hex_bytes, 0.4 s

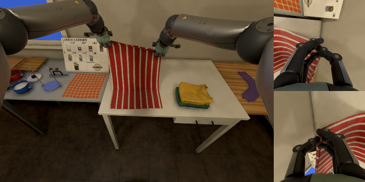R 143 395 721, -1 71 70, -3 70 -71, 0, tips 0 -6 142, 23 1 144, 0 11 146, -23 4 145. L -186 346 746, 1 71 70, 2 -70 71, 0, tips 0 -2 143, 23 2 143, 0 -15 149, -23 3 144. Base. Head 2 47. Camera 1511, 0 73 68, 100 0 0

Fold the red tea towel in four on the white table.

803805817800800800FFF8008008008008008008008008008008008007FE7FB80F800800800FFE800800800800800800800800800800800800800800800800800
